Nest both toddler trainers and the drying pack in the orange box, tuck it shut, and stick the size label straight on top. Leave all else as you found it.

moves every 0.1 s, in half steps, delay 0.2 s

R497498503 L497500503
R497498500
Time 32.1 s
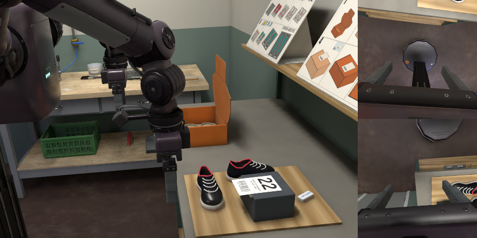C522 R491600400500600500490500599110e444492356 L455587485500600500510500400110e433470542

R497498497
R497496491500504500500
R497494483500506500500 L497498500
R496494476500508497500e486498491
R493496470501510499500e482498490
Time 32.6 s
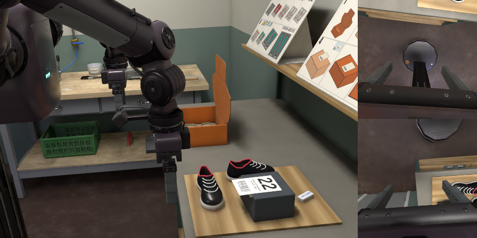C522 R491599399500600500491500600110e443492355 L455587485500600500510500401110e433470542

R492496466501510499500e477502486
R490494465501512499500e475506483
R488496462503514500500e472508480
R483500460504516501500e469512477
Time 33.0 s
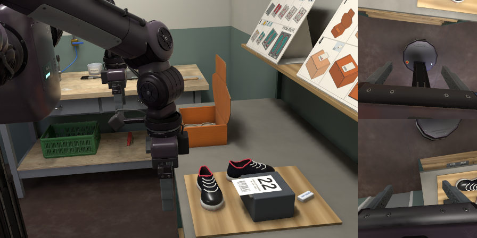C522 R491599393501600501498499600110e438492352 L455587485500600500510500401110e433470542

R480502463507516501500e466516474
R478504466508516500500e462520473
R479508470511514500500
R482514479513512499500
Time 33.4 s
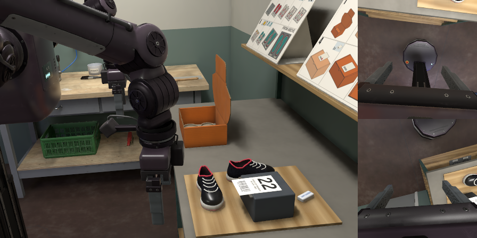C522 R488599384500600505510495599110e429495346 L455587485500600500510500401110e433470542

R487518487514510497500
R493522499517506494500e469554474
R500528511518500493500e473568473
R504532524520498492500e479578476
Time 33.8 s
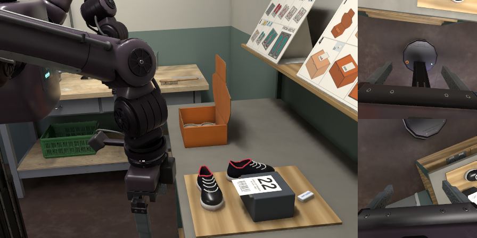C522 R484602379502599516519484597110e420503339 L455587485500600500510500400110e433470542

R504534538520494492500e487582482
R508534557520488492500e501588487
R511532571521486490500
R512530586521482490500e521588502
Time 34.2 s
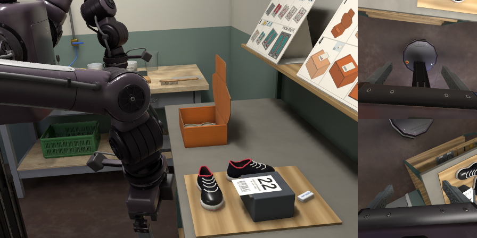C522 R485609383507595531516468593110e415519334 L455587485500600500510500401110e433470542

R513526599518476490500e535590510
R516518610517470489500e551582520 L497500503
R515512617516466487500e558572527
R509508623511464486500e568558534
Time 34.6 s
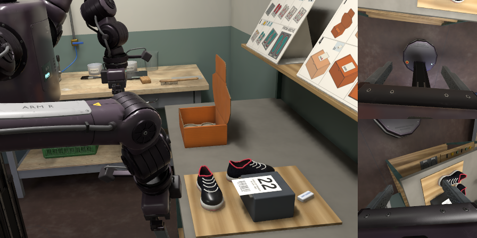C522 R489617402508588547500453588110e420538334 L455587485500600500510500400110e433470542

R505500624509460483500e575544542
R501494623506458483500e580532547
R496492616502456482500e583520553
R494492607499454479500e583508559
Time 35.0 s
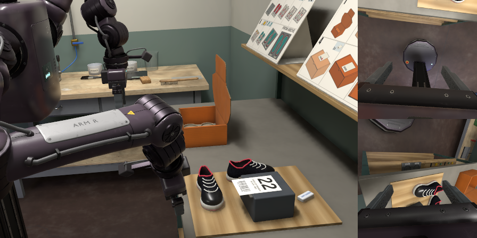C522 R491619429502582556470447579110e434551342 L455587485500600500510500401110e433470542

R491490599494454477500e582496563
R490490586490454476500e577480561
R488492573487454476500e575472567
R490496561486456474500e566460564
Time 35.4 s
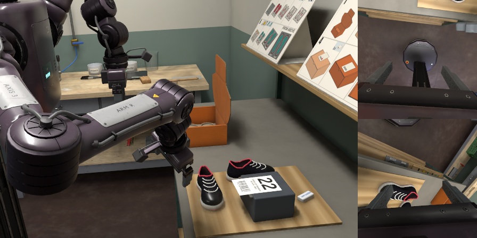C522 R491618453494583555437454563110e452553354 L455587485500600500510500401110e433470542

R494498548482458473500e559454565
R498498535479460473500e552452567
R504500524479462473500e543450564
R510500513478466474500e535442558
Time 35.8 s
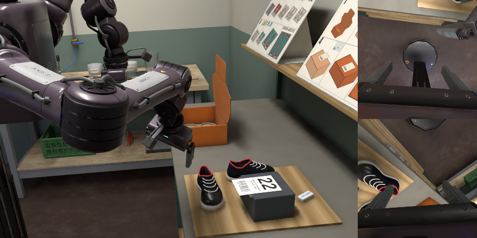C522 R489617467494590543412476540110e467545369 L455587485500600500510500401110e433470542

R514498506479468476500e528446557
R517496500479472476500e521448552 Le503500500
R520496494478476477500e515450547
R524494490479478479500e511454545
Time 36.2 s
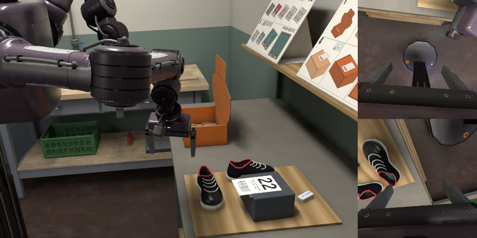C522 R492617471503596527401499515110e475533382 L455587485500600500510500401110e433470542

R524492490482480481500e507458541
R523490489483482483500e504462535
R520492489486486486500e501468530
R517492489489490489500e500474523
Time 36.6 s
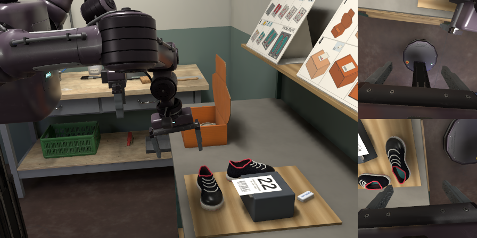C522 R497616469516598513401516496110e477522391 L455587485500600500510500401110e433470542

R513492490490492490500
R509492494493496493500
R503498497497498497500
hold
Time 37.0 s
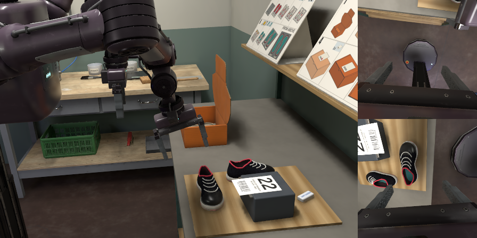C522 R502614467524597506404525485110e478516396 L455587485500600500510500401110e433470542

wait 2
R497498500
hold
R494496500
hold
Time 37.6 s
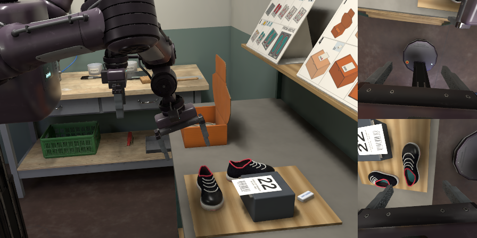C522 R502614466525597505405526484110e478516397 L455587485500600500510500401110e433470542

hold
R500500500499500499487 L499500501
R508512500 L507500513499492499500
R520526500500500500464 L517500528500484497500
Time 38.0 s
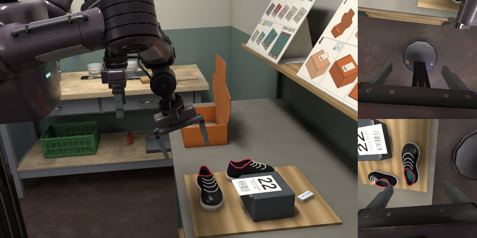C522 R502614467525597505405526484110e477516397 L455587485500600500510500400110e433470542

R533538502 L527504550501474496500e503522545
R540546503 L536506568500462494500e508544574
R532542504499500499500 L540508584499450493500e502562596
R521528504 L542510594497442491500e492574603
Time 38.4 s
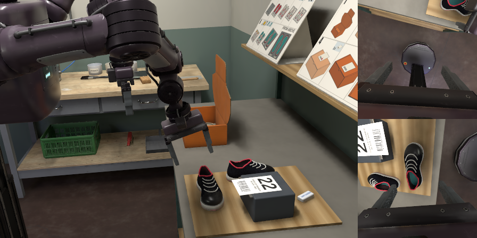C522 R508621467525597504405526484086e478519398 L460588493502600500526500403110e432472548

R508514500 L538508598499438490500e480582602
L532506598499438490500e470586592
L528504596496438490500e454582582
L526502598496436490500e444562563
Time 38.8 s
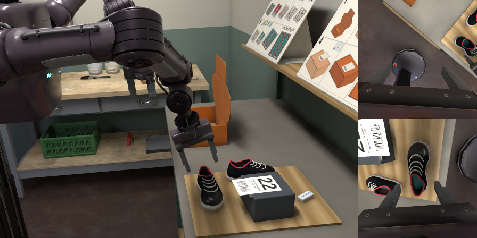C522 R512627467526597503405526484074e479523401 L469590514508600500565495424110e430488570

L522498599496436490500e437550550
L519494599493440490500e432548542
L511490591494448491500
L502486579496458493500
